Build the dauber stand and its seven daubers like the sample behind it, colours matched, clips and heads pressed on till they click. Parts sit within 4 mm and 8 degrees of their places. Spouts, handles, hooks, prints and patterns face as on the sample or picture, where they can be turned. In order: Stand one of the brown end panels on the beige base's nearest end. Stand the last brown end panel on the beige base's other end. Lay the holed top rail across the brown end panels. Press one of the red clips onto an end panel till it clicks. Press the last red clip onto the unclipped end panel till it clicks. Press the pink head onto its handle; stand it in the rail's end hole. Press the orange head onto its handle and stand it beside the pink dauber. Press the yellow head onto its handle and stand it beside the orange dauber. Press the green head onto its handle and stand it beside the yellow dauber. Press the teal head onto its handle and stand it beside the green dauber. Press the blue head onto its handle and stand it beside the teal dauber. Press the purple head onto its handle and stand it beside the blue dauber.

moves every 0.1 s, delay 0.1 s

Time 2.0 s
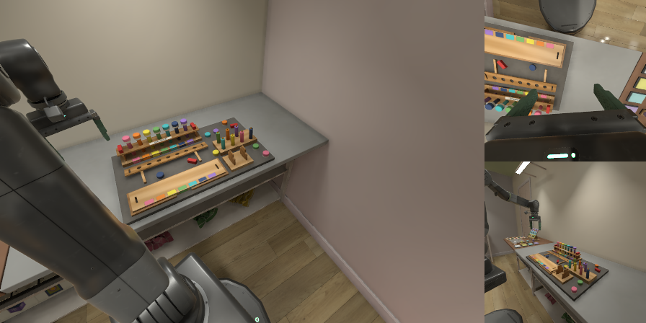C546 R388597354500600500433500426110e442512283

B474436536
B475438535
B476440534
B477443532
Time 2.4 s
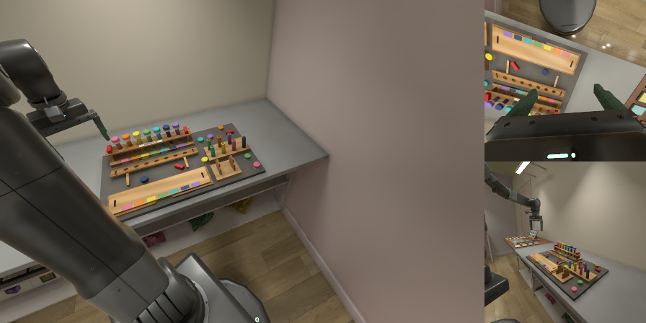C546 R388597354500600500433500426110e442512283

B479446530
B480450529
B481455526
B483459523
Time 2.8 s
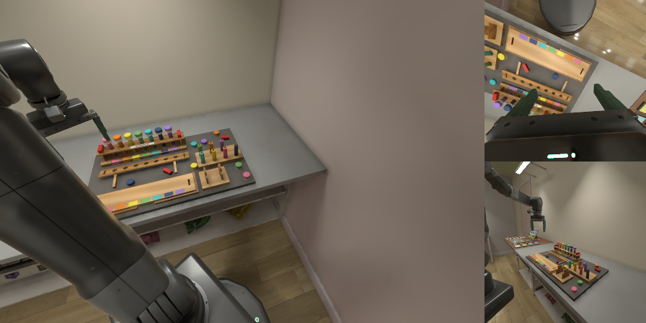C546 R388597354500600500433500426110e441512283

B485464520
B488469518
B490475515
B492481511
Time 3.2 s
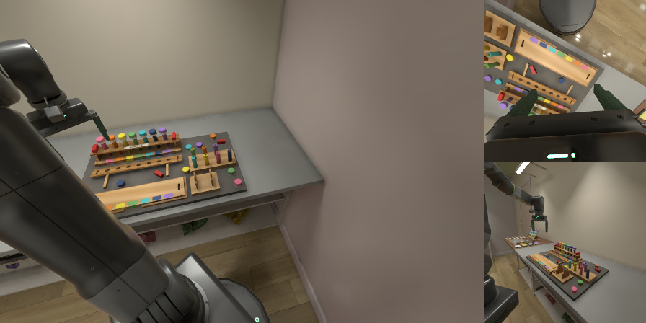C546 R388597354500600500433500426110e441512283

B494487507
B496492504
hold
hold
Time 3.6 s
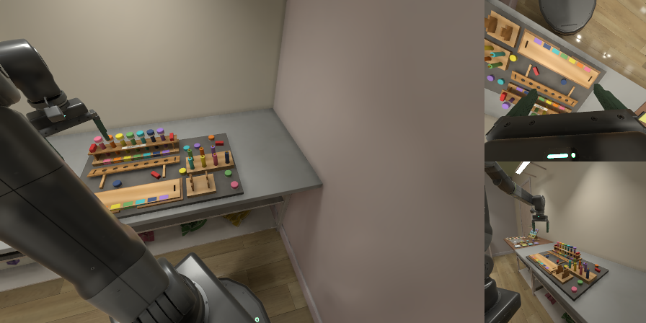C546 R388597354500600500433500426110e441512283

hold
hold
hold
R508504501500502500460
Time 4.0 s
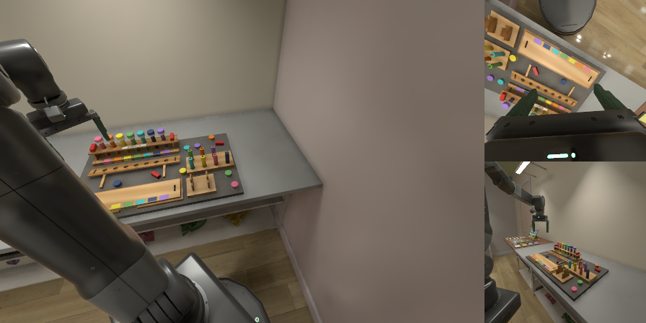C546 R388597354500600500433500426110e442512283

R518510503500505500460
R530517505500508500460
R540523507500510500500
R545526509500511500500
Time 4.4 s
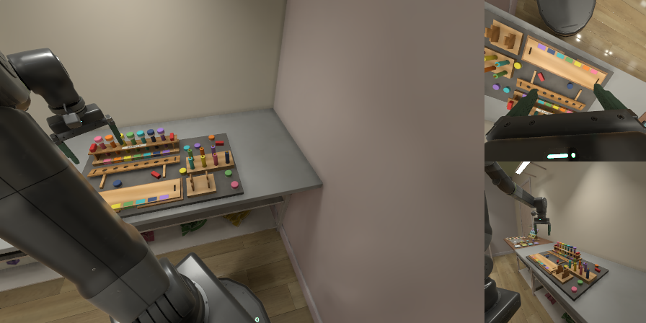C546 R401605356500600499425500434093e445512283

R546527509501512500460
R545527509501512500460
R545527508500512499460
R545527508500512499460
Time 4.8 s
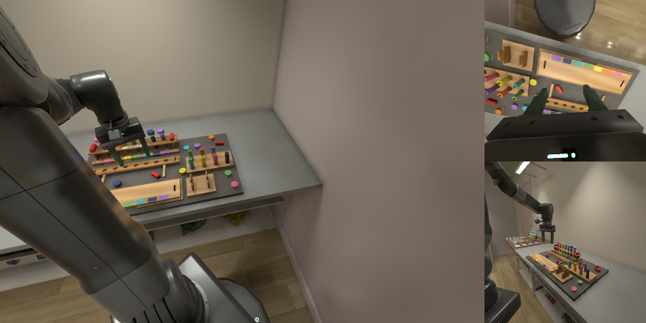C546 R420617360500600500414499449047e448512286

R545527509501512500477
R545528509501512500500
R544529508500511499500
R541528508500510499500
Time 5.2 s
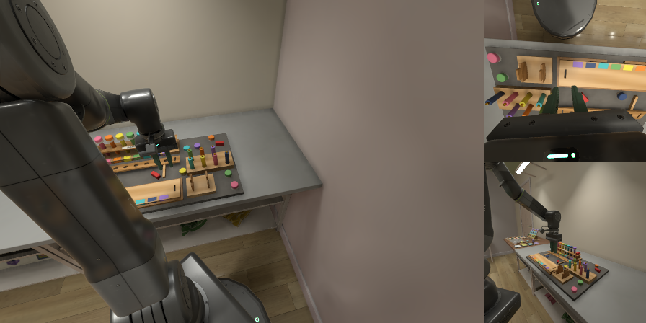C546 R440630365499600500406499465024e450513293

R536525507500510499500
R525519504500507500500
R514513502501504500500
R506506500
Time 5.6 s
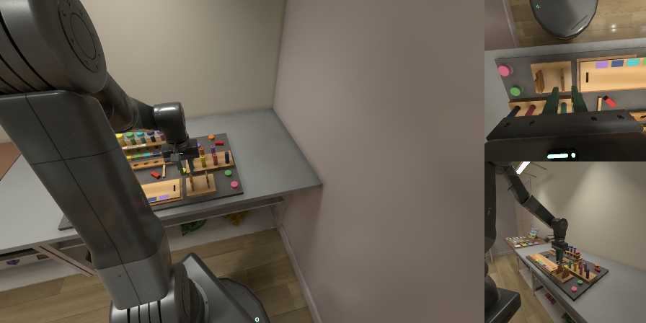C546 R452639367499600500403499476024e451515301

R501501500500500499500
hold
hold
R500499499
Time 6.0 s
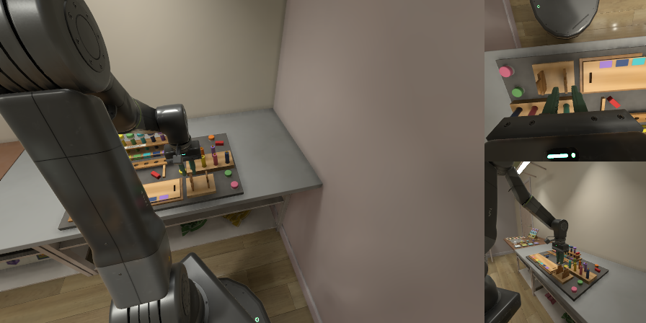C546 R452639367500600500403500476024e451515301

hold
R500499498
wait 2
R499499499
hold
R500499499
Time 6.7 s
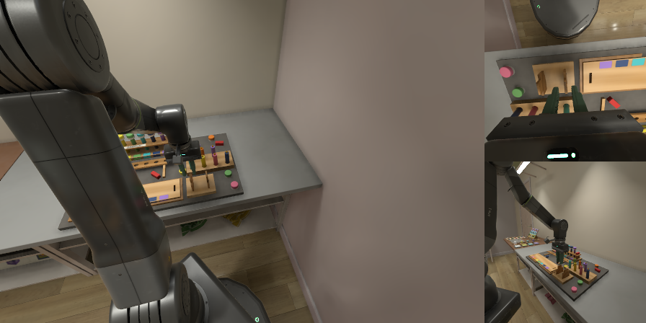C546 R452639367500600500403500476024e451515301

R500502499
R500508500
R499515500
R499519500
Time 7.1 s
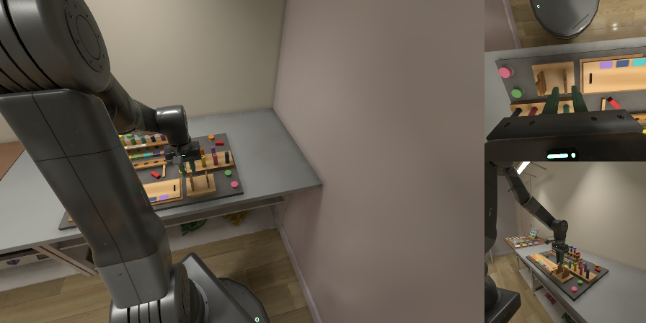C546 R452641367500600500403500476024e450516304

R500519499
R500516499
R500510499
R500504499
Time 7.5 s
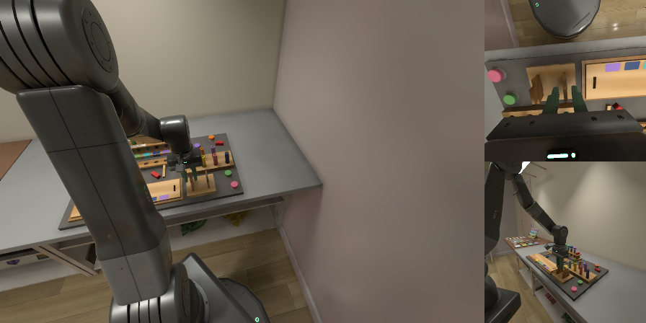C546 R452649367500600500403500476024e449519309

hold
hold
R500499499501500500476
hold
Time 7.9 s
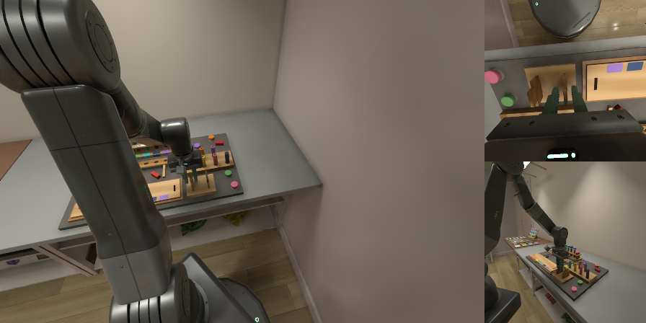C546 R452650367500600500403500476024e449519309

hold
hold
hold
hold
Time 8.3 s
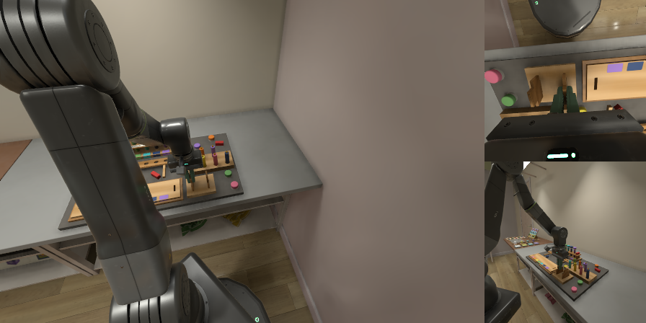C546 R452650367500600501403500476005e449519309

R499496499
R499489499
R499480499
R498474499
R491477498
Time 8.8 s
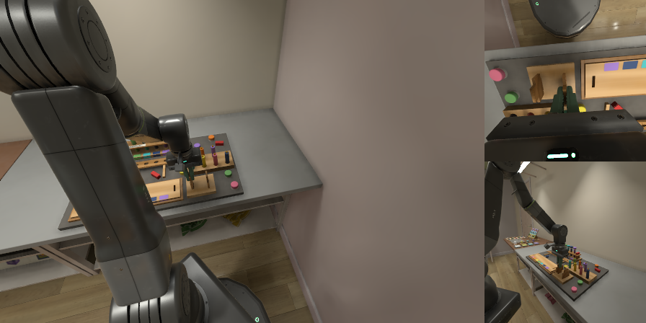C546 R452644367500600501403500476005e450516303

R478486495
R469498494
R465508493
R471512494
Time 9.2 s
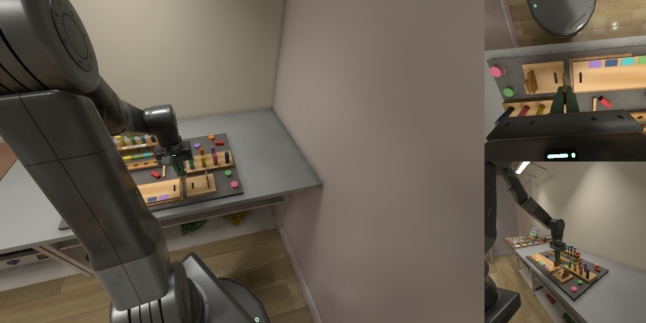C546 R442640365500600501403501476005e446515300

R483512496
R493508498
R498503499500500501500
hold
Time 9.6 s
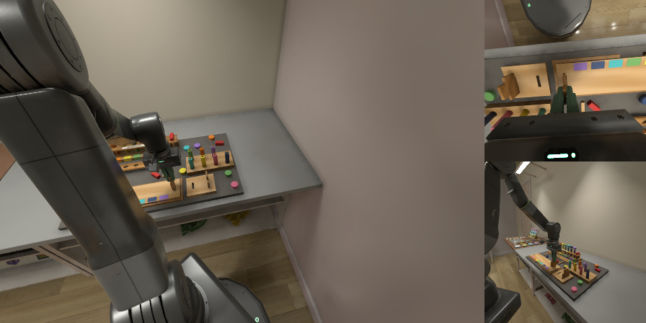C546 R435644364500600500403500476005e444517302

hold
R500502500
R500504500
R500506500
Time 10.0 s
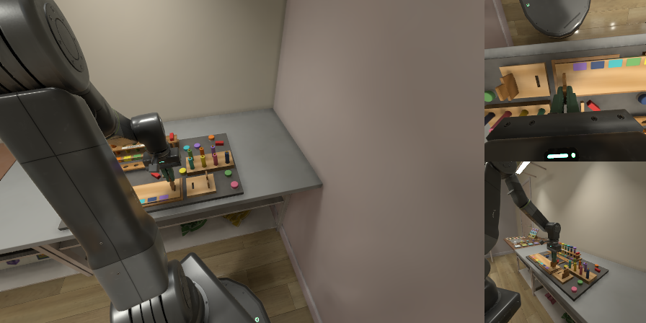C546 R435645364500600500403500476005e443517303

R500507499
R500509499
R500510499
R500510499
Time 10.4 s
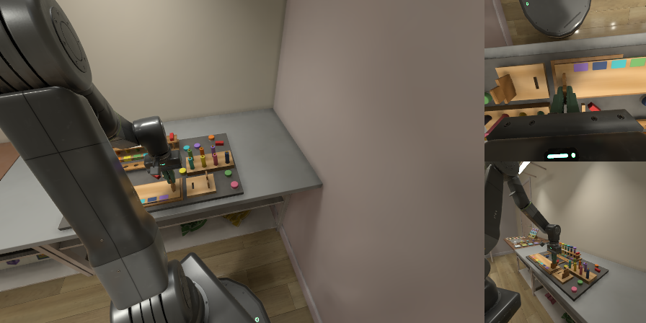C546 R435648364500600501403500476005e442518306

R500511499
R500509499
hold
R500504499
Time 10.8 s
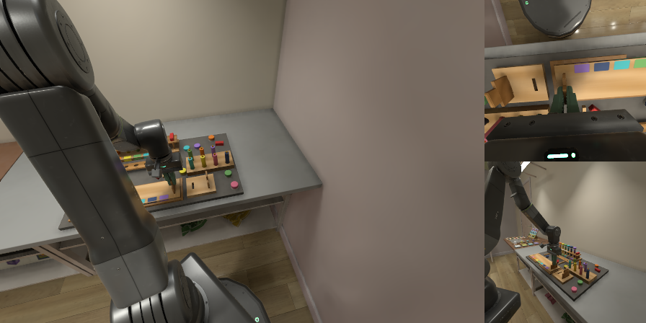C546 R435650365500600501403500476005e442519308

R500501499
R500500499
hold
hold
R500500499500500500519
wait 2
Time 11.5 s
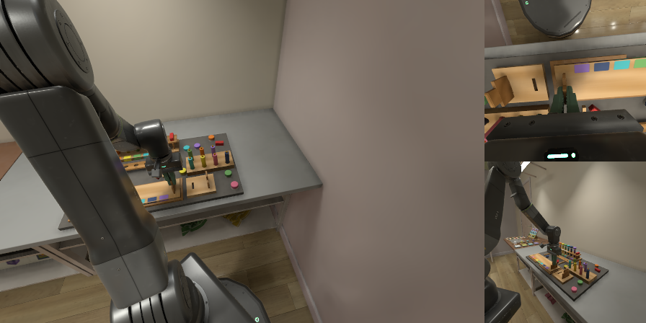C546 R435650364500600501403500476005e442519307

hold
hold
hold
R500495499
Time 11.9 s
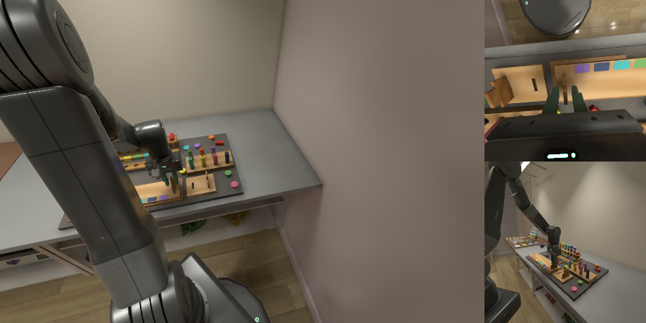C546 R435650364500600500403500476024e442519307

R500488499
R501480499
R503476500
R512476502
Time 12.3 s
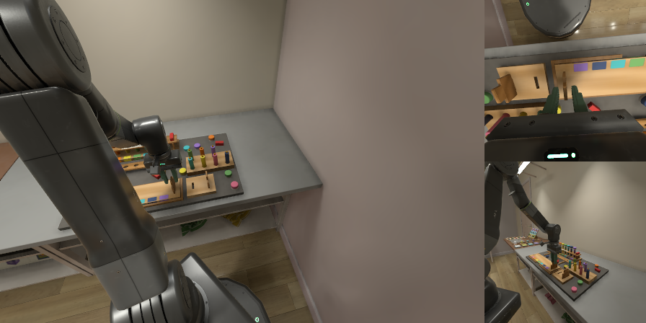C546 R435644364500600501403500476024e445516301

R527481505
R539487507
R546493509
R547498509
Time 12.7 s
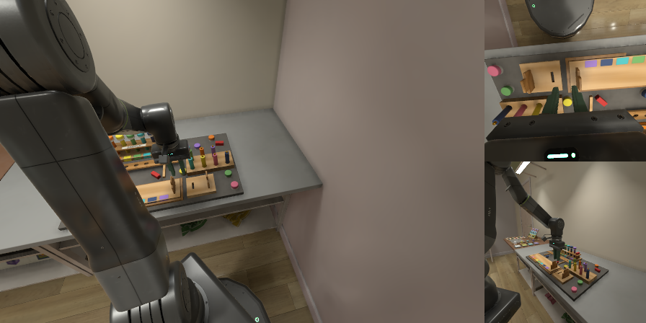C546 R448636367499600501403499476024e451515299

R543503508
R533505506
R521506504
R510505501
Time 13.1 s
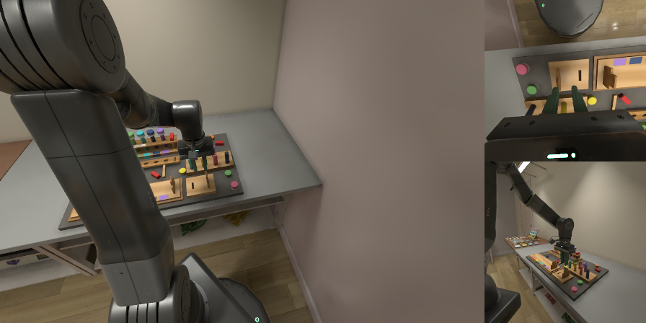C546 R465638371499600500403499476024e456516304

R503502500
R500500499
hold
hold
hold
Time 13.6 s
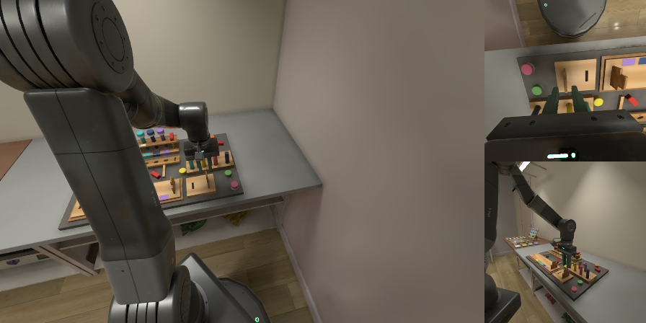C546 R467639371500600501403500476024e456516304

hold
R499500499
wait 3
R500505499
R500512499
R500517499
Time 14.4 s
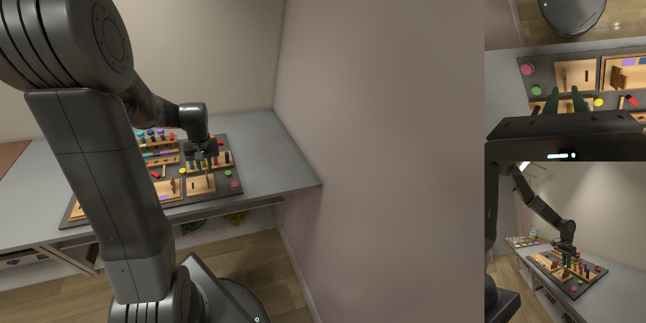C546 R467640371500600501403500476024e456516305

R499519500
R499518499
R500514499
R500507499
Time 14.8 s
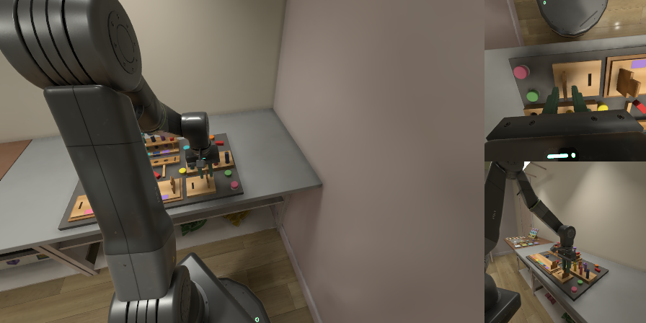C546 R466649371500600500403500476024e455520312

hold
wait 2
R500499499500500500476
hold
hold
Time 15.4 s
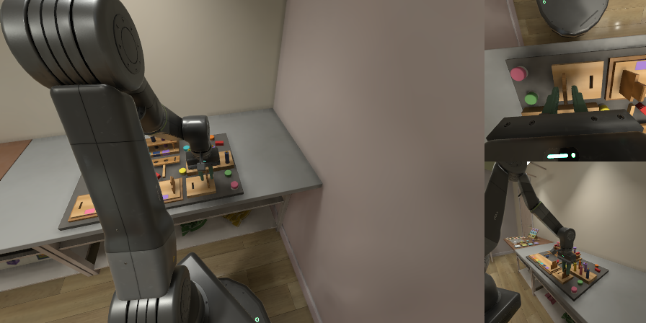C546 R467650371500600500403500476024e455520313

hold
hold
hold
R499495499
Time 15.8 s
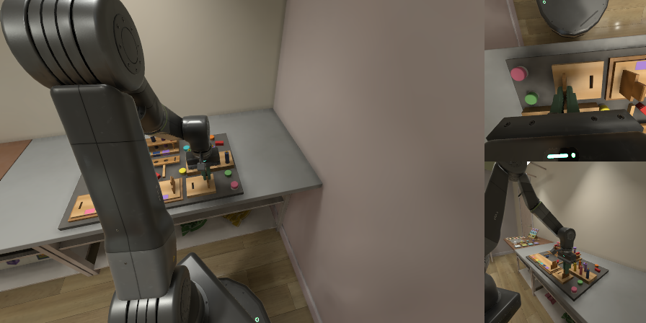C546 R467650371500600500403500476005e455520313

R499487499
R498475498
R495464498
R484462495
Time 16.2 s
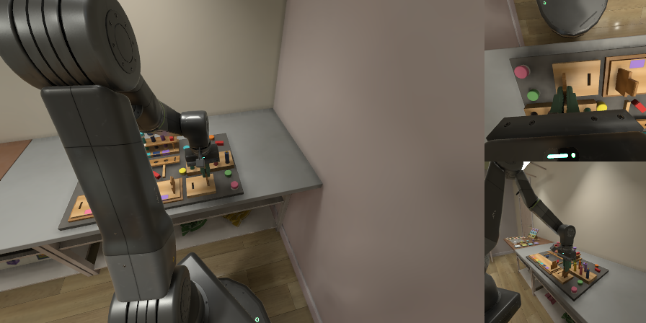C546 R466644371500600500403500476005e455518308

R470468492
R458477490
R452486489
R450492488
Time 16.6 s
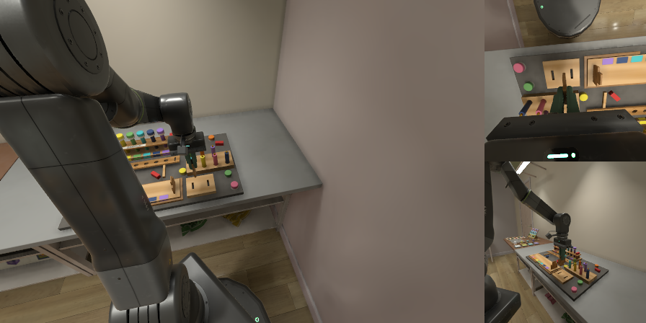C546 R454630368500600501403500476005e453513296

R449497487
R449500487
R449502487
R449504488
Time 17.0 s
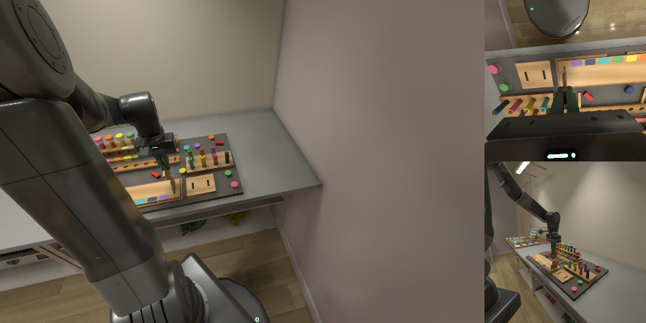C546 R429628362500600501403500476005e446513291

R449505488
R449506488
R449508488
R449509488
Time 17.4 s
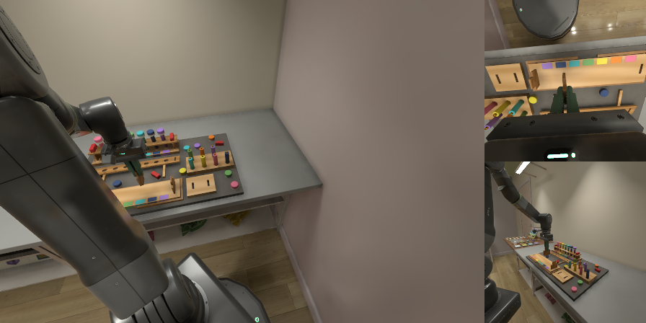C546 R407631357500600501403500476005e438515292

R449510488
R450510489
R450511488
R451512488
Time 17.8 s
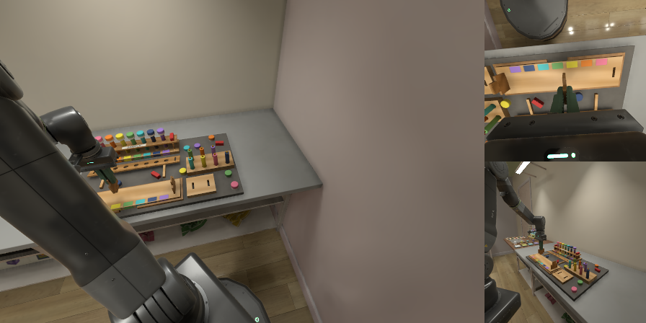C546 R385635352500600500403500476005e426518294

R451512488
R453513489
R457513490
R466511492
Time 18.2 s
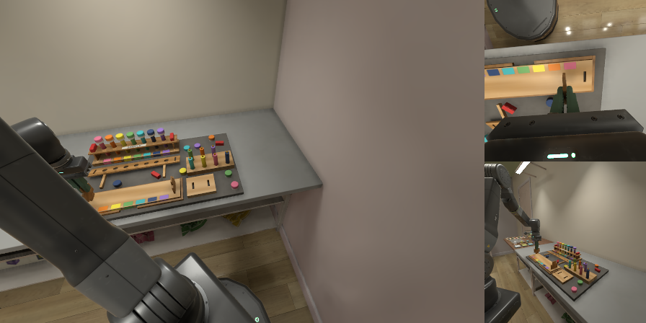C546 R364641346500600500403500476005e413524295

R478509494
R490505497
R497502499
hold
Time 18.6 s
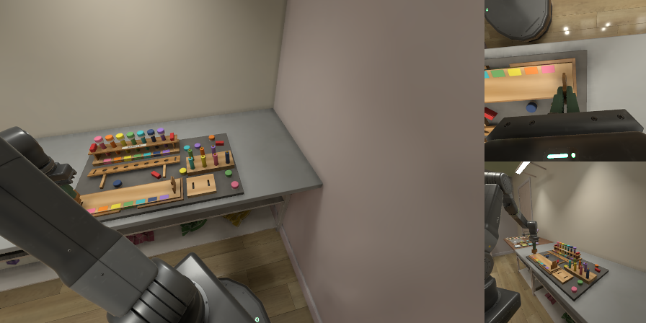C546 R355644344500600500403500476005e408527296

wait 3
R502499500
R503499500
hold
hold
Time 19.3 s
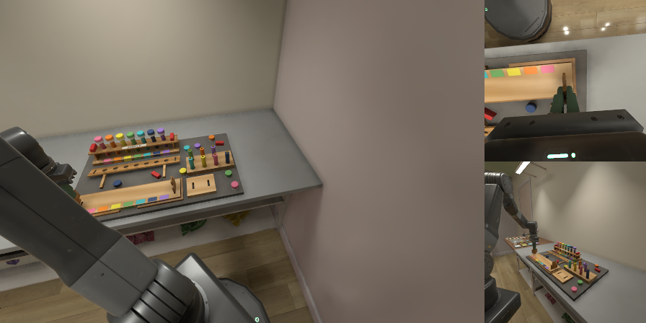C546 R355644344500600500403500476005e408527296

hold
R501502500
R501505500
R501506500
R501507499
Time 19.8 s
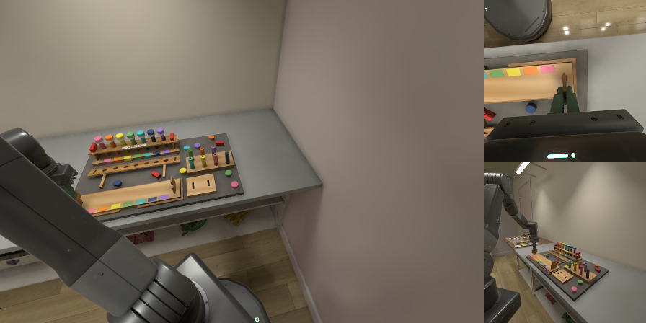C546 R355646345500600500403500476005e408528296

R501509499
R501510499
R501511500
R501512500
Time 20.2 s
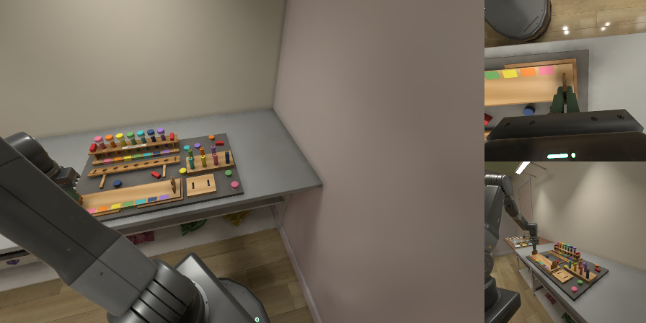C546 R355649345499600501403500476005e406529297

R501510500
hold
R501505499
R501501499
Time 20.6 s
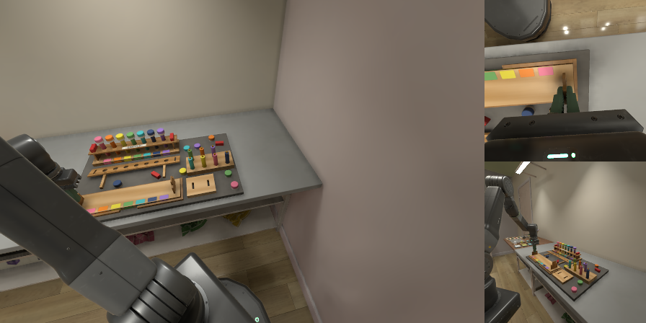C546 R355650345499600500403500476005e405529298

R501500499
hold
hold
R501500499500500500540
R501500499500500500540
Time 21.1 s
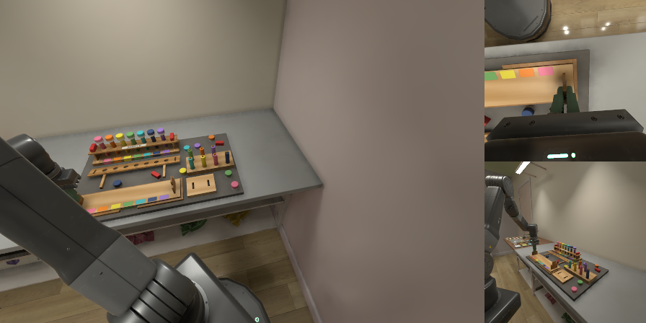C546 R355650345500600500403500476005e406529297

R501500499500500500540
R501500500500500500540
R501499500500500500531
hold
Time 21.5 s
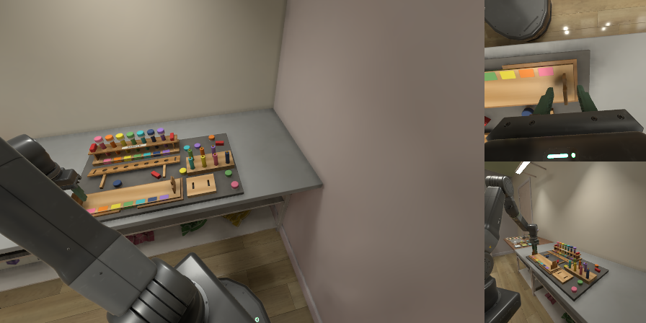C546 R355650345500600500403500476047e406529297

hold
hold
R501495501500499500500
R502487502500498500500
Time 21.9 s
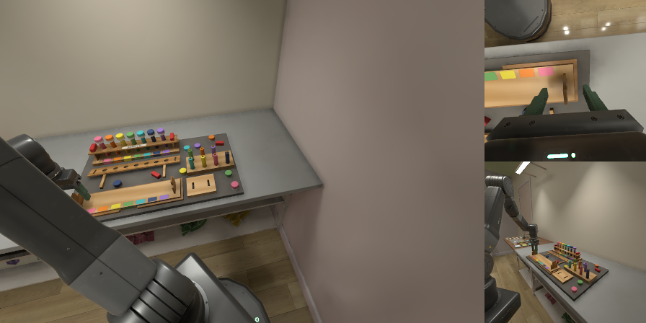C546 R355649345500600500403500475068e406529297

R505481507500494500500
R510480513500488500500
R512484518500484500500
R513489520500482500500
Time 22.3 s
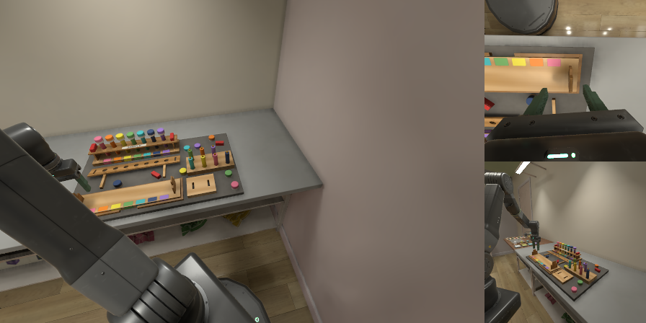C546 R359642350500600500408500460068e410526298

R513494519500482500500
R513497519500482500500
R513499520500482500500
R513500520500482500500
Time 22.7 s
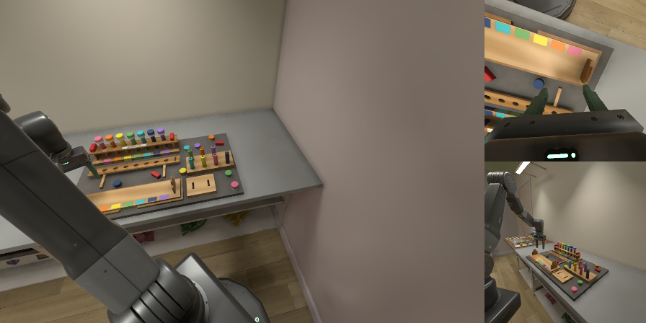C546 R363640358500600500421500439068e412526301

R513501519500482500500
R513502519501482500500
R513504520501482500500
R513504520500482500500
